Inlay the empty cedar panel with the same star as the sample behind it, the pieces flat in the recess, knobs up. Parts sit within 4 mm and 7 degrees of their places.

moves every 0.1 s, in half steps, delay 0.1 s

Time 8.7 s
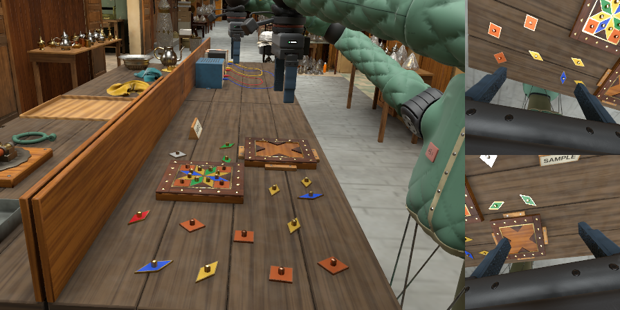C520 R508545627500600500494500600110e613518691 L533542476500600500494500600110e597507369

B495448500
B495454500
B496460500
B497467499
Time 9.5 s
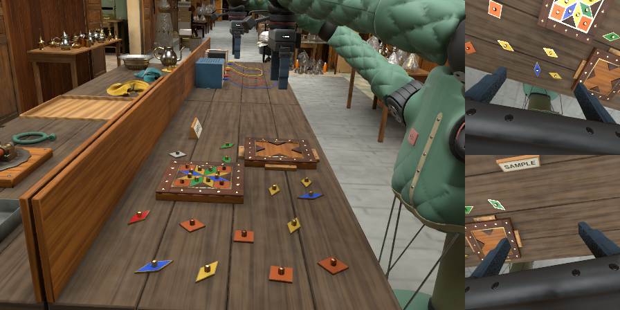C520 R509545655500600500494500600110e614518719 L534542504500600500494500600110e598508396

hold
hold
hold
hold
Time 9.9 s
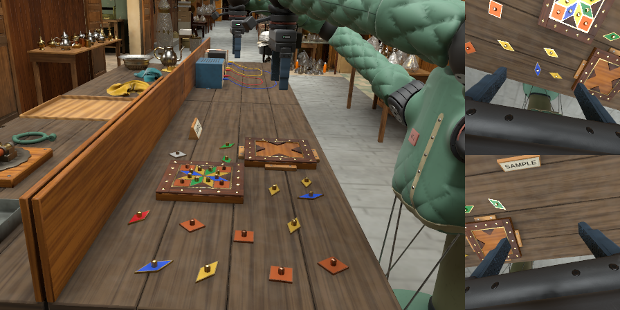C520 R509545655500600500494500600110e615518719 L534542504500600500494500600110e598507397

hold
hold
hold
hold
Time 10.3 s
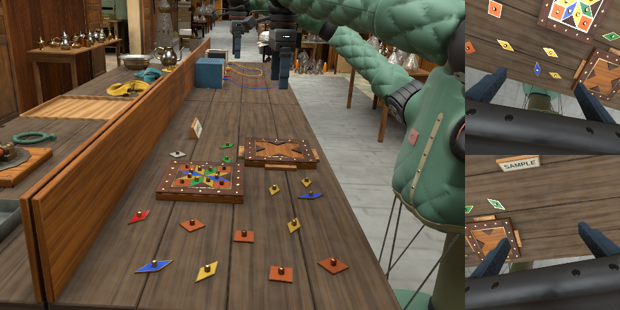C520 R509544655500600500494500600110e615518719 L534542504500600500494500600110e598507397

L499506488500500500460
L494516477500502500460
L486532456500504500460
L480546438501504502460e507542468
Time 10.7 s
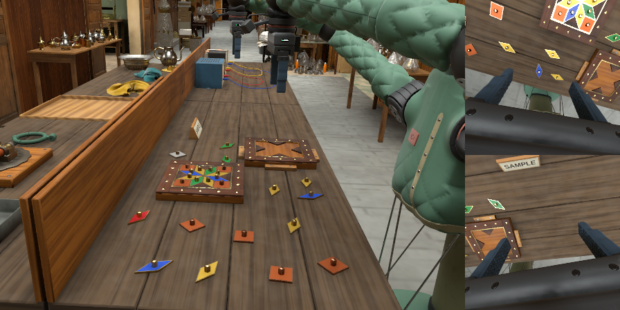C520 R509545655500600500494500600110e614518719 L532546499500600500495500600071e599511393

L477554428501504502460e512546462
L475560422500506500460e512550462
L474564423500506500466e510552463
L473566426500504500500e510552466
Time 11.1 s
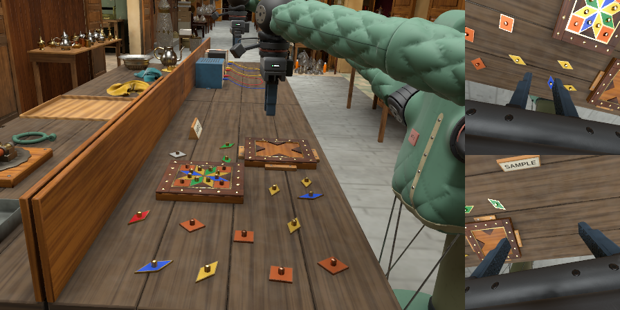C520 R509544655500600500494500600110e615518719 L526560483500600500499500600022e603522384

L474568427500504500500e511548470
L476570429500504500500
L478570432498504501500
L478576432498504501500
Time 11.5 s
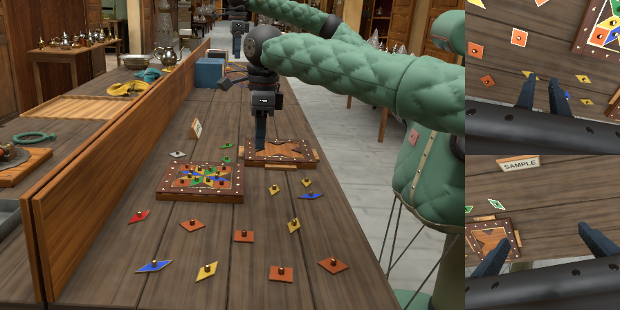C520 R509545655500600500494500600110e615518719 L520576468500600500502500600022e607532376

L479580436501506502500e508544480
L481584442501506502500e507540483
L485586452498504501500e501540487
L487590462498504501500e496542491
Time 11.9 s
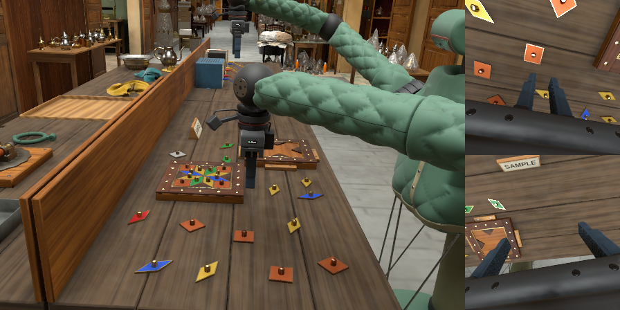C520 R509544655500600500494500600110e615518719 L516595455500600500506500600022e611541371

L492578476500504500500e494534495
L498564487e492524499
L501542494
L502526499
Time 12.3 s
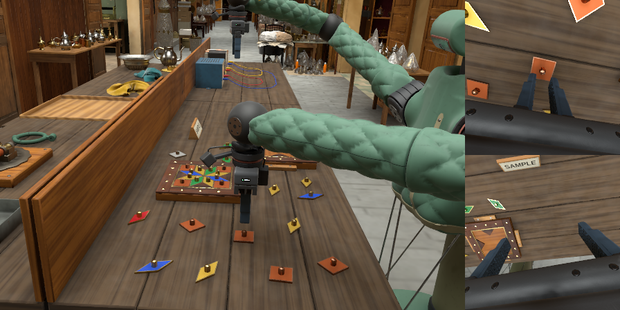C520 R509544654500600500494500600110e615518719 L514610451500600500508500600022e611547370

L502510499
hold
hold
hold
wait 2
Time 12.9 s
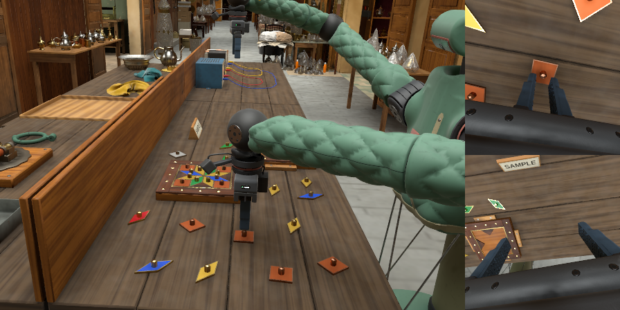C520 R509545655500600500494500600110e615518719 L514611451500600500508500600022e611548370

L503496500
L503494500
hold
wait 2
L503518500
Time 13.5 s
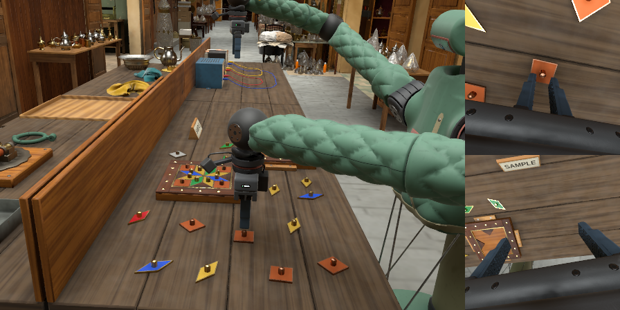C520 R509545655500600500494500600110e615518719 L514611451500600500508500600022e611547370

L503536500
L502532499
L502518499
L502506499
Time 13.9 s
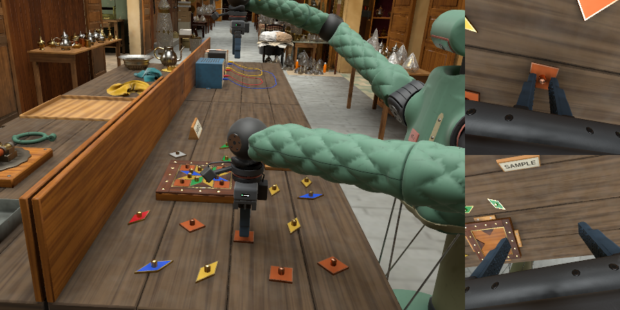C520 R509545655500600500494500600110e615518719 L514617452500600500508500600022e610550370

L502500499
L502498499500500500478
hold
hold
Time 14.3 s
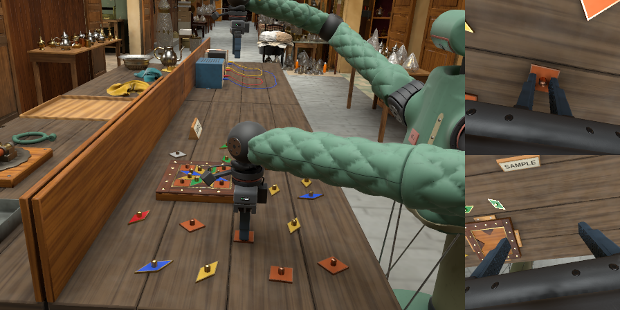C520 R509544655500600500494500600110e615518719 L514618451500600500508500600012e610550370

hold
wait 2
L503484500
L502468503
L505444514e490478510
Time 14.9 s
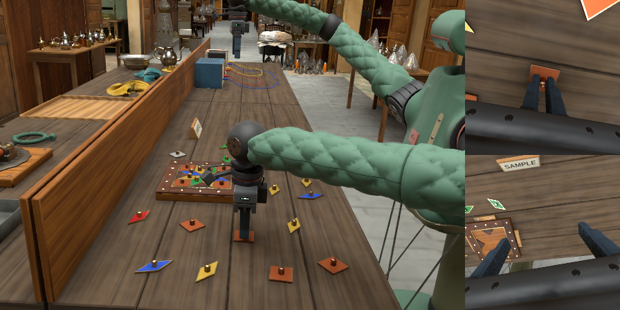C520 R509545655500600500494500600110e615518719 L514616452500600500508500600011e610549370

L507430530e483466517
L512434558
L515454583500500500500
L516476597
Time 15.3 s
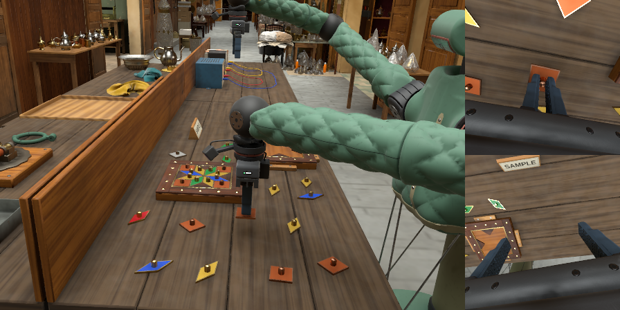C520 R510544655500600500494500600110e615518719 L516603461500600500508500600011e605543374

L518490600e441478545
L518496600500498500500e439474552
L519496602e438476555
L519496602e437486556
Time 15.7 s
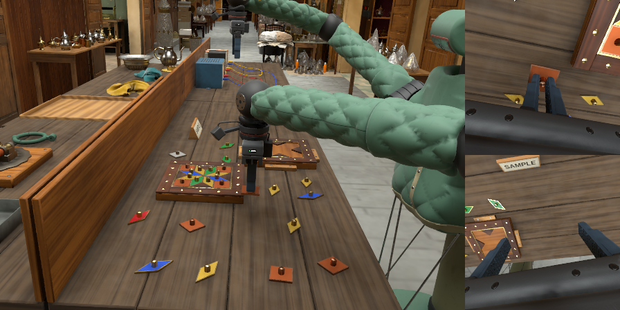C520 R509545655500600500494500600110e615518719 L519601483500600499507501600011e594537384

L519496602503500500500e437486560
L520498599503498500500e440484563
L520498599e439482569
L518496600
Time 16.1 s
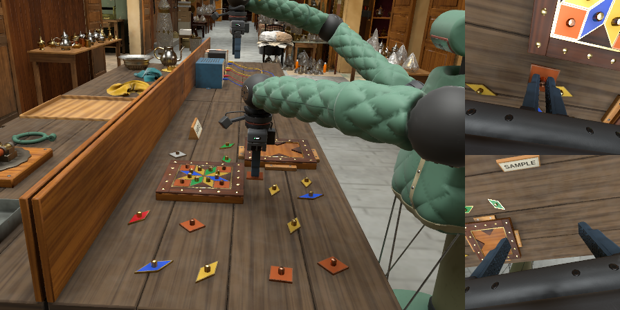C520 R509545655500600500494500600110e615518719 L523601506500600500506500600011e581532397

L519496602
L519498602500498500500e439488583
L518498600e443486585
L518496600e446490586
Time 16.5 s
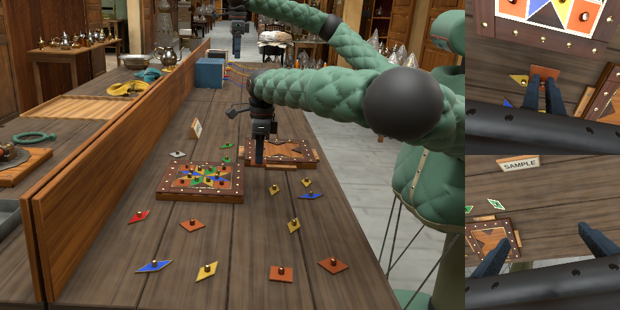C520 R509545655500600500494500600110e615518719 L527601529500600499505501600011e569528414

L520496599e449492586
L519496602e451494590
L518498600e455496592
L520502599501498502500e458500595
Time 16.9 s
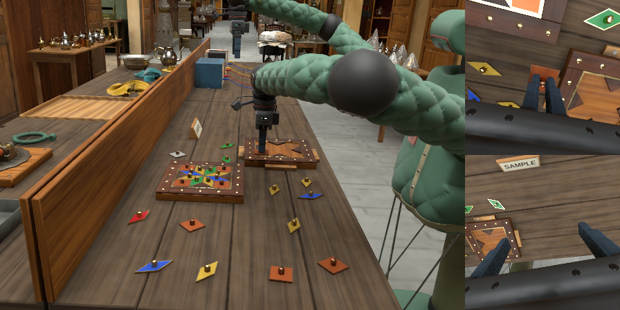C520 R509545655500600500494500600110e615518719 L530601552500600499505501600011e560525434

L518506593e462504591
L515518575e467512578
L512528553502500499500e472520560
L506526525
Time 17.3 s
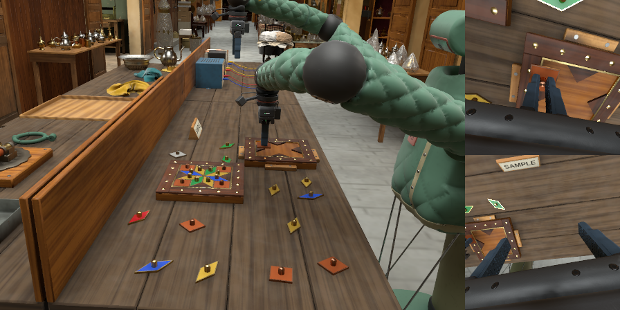C520 R509545655500600500494500600110e614518719 L534605571500600499504501600011e553525449

L503520508
L503512498
L503504498
L502500499
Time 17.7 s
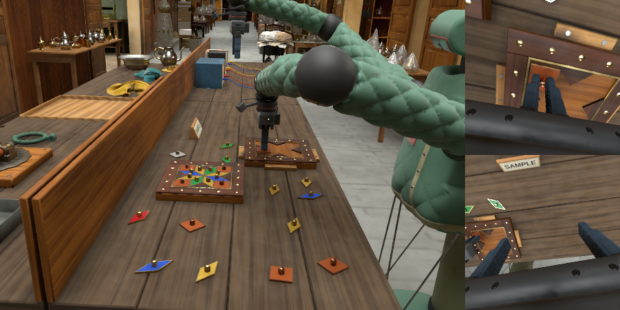C520 R509545655500600500494500600110e615518719 L534609573500600500504500600011e552527450

hold
hold
hold
hold
hold
